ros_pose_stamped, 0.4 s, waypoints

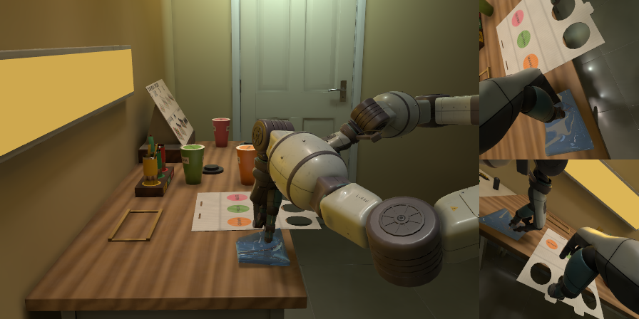R 605 -339 953, 21 0 -98, 98 1 21, 46, tips 21 12 153, 21 103 155, 9 55 93. L 743 -148 884, 1 54 -84, -27 81 51, 0, tips 21 -49 154, 24 -68 156, 9 -56 79. Base. Camera 802 932 1359, 1 -97 -25, -100 -1 -1
right_pose: {position: {x: 0.6053, y: -0.3391, z: 0.9535}, orientation: {x: 0.699, y: 0.707, z: 0.072, w: 0.076}}
right_gripper: {position: 0.0460}
right_thumb: {thumb_x: 0.0209, thumb_y: 0.0122, thumb_z: 0.1533}
right_index: {index_x: 0.0215, index_y: 0.1028, index_z: 0.1547}
right_middle: {middle_x: 0.0086, middle_y: 0.0546, middle_z: 0.0929}
left_pose: {position: {x: 0.7435, y: -0.1477, z: 0.8839}, orientation: {x: -0.130, y: 0.951, z: 0.276, w: 0.043}}
left_gripper: {position: 0.0000}
left_thumb: {thumb_x: 0.0207, thumb_y: -0.0493, thumb_z: 0.1543}
left_index: {index_x: 0.0245, index_y: -0.0677, index_z: 0.1558}
left_middle: {middle_x: 0.0089, middle_y: -0.0561, middle_z: 0.0789}
base: {forward: 0.0000, left: 0.0000, turn_left: 0.000}

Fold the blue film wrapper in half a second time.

right_pose: {position: {x: 0.6055, y: -0.3392, z: 0.9534}, orientation: {x: 0.699, y: 0.707, z: 0.072, w: 0.076}}
right_gripper: {position: 0.0463}
right_thumb: {thumb_x: 0.0212, thumb_y: 0.0126, thumb_z: 0.1533}
right_index: {index_x: 0.0215, index_y: 0.1029, index_z: 0.1547}
right_middle: {middle_x: 0.0086, middle_y: 0.0545, middle_z: 0.0922}
left_pose: {position: {x: 0.7438, y: -0.1534, z: 0.8838}, orientation: {x: -0.141, y: 0.950, z: 0.276, w: 0.040}}
left_thumb: {thumb_x: 0.0220, thumb_y: -0.0637, thumb_z: 0.1496}
left_index: {index_x: 0.0266, index_y: -0.0533, index_z: 0.1508}
left_middle: {middle_x: 0.0089, middle_y: -0.0556, middle_z: 0.0788}
base: {forward: 0.0000, left: 0.0001, turn_left: 0.000}
